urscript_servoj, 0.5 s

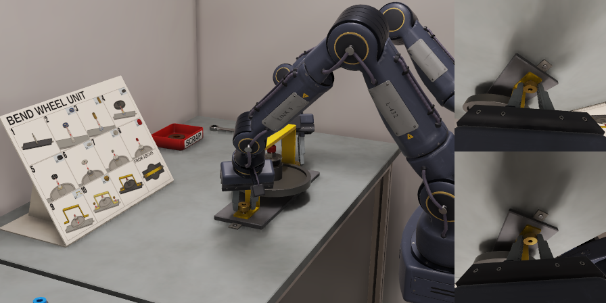R joints 2 46 1 75 3 73 56, 519 -155 901, -25 39 -89, -84 -55 -1, 29. L joints -6 31 -11 103 18 32 105, 515 157 901, 25 -38 -89, 83 56 -1, 29. Torso joints 487. Base. Camera -108 1465 1527, 43 -84 -33, -89 -45 -1
servoj([0.0398, 0.8107, 0.0098, 1.3027, 0.0528, 1.2813, 0.9782]) # right
rq_move(188) # right
servoj([-0.1025, 0.5465, -0.1893, 1.8045, 0.3103, 0.5651, 1.8267]) # left
rq_move(189) # left
set_torso([0.487])
set_base([0.000, 0.000, 0.0000])

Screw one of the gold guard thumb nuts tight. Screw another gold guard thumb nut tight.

servoj([-0.1324, 0.5460, -0.2188, 1.8204, 0.3536, 0.5399, 1.8037]) # right
rq_move(209) # right
servoj([0.0528, 0.8236, 0.0410, 1.2861, 0.0223, 1.3012, 0.9855]) # left
rq_move(209) # left
set_base([0.000, 0.000, 0.0005])
